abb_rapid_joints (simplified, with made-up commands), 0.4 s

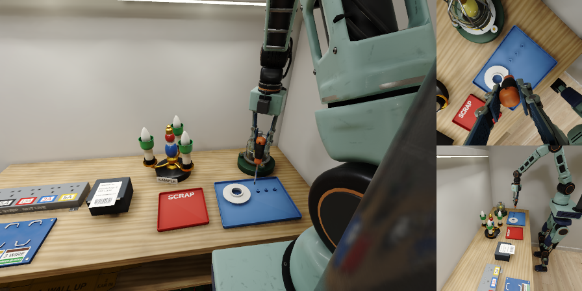R joints -20 28 -31 111 20 46 13, 479 -44 235, 1 0 -100, -57 -82 0, 31. Torso joints 453. Base. Camera -87 187 580, 85 -13 -51, -14 -99 2
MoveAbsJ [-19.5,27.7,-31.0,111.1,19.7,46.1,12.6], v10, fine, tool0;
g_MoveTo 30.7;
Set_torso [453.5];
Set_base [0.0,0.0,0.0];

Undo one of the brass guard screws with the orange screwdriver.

MoveAbsJ [-22.5,33.5,-39.2,104.3,26.4,51.4,45.2], v100, fine, tool0;
g_MoveTo 0.0;
